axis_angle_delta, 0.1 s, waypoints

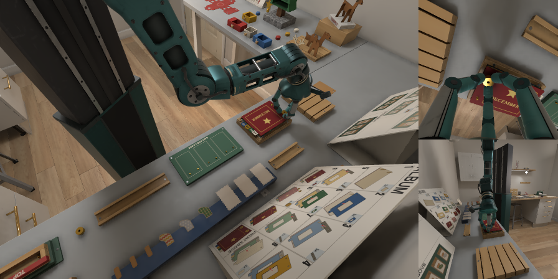R 365 337 58, 0 0 -100, -53 -85 0, 15, tips 0 -16 153, 13 8 153, -14 8 153. Base. Camera 367 -233 607, -28 50 -82, 88 47 -1

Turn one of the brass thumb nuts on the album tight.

position: 0.0 0.0 0.0; rotation: 0.00 0.06 1.00 4.3; gripper: 1.4; thumb: 0.0 -0.1 -0.1; index: 0.1 0.0 0.0; middle: -0.1 0.0 0.0
base: 0.0 0.0 0.0
